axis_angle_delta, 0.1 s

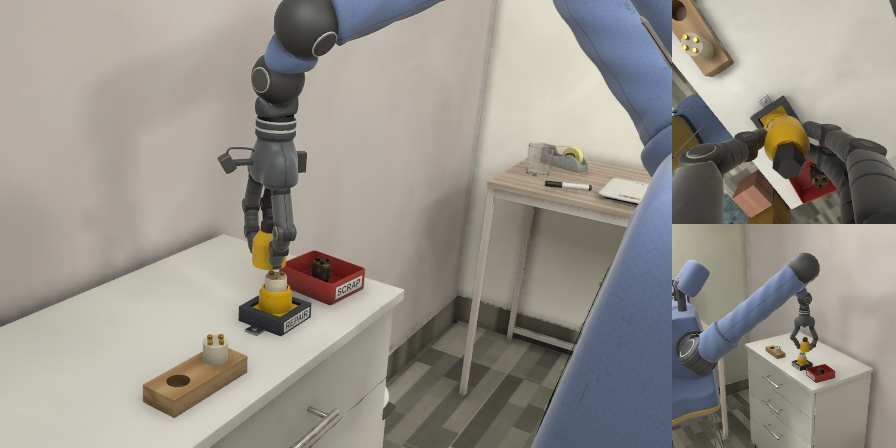R 673 -1 121, 1 0 -100, 90 -43 1, 41, tips 0 -31 176, 15 33 178, -15 33 177. Base. Camera -102 736 553, 62 -71 -34, -74 -67 7

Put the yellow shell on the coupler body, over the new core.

position: -1.2 -0.3 -0.1; rotation: -0.02 1.00 -0.09 0.4; gripper: 2.6; thumb: 0.0 2.7 -1.1; index: 0.0 -2.3 -0.7; middle: 0.0 -2.3 -0.7
base: 0.0 0.0 0.0
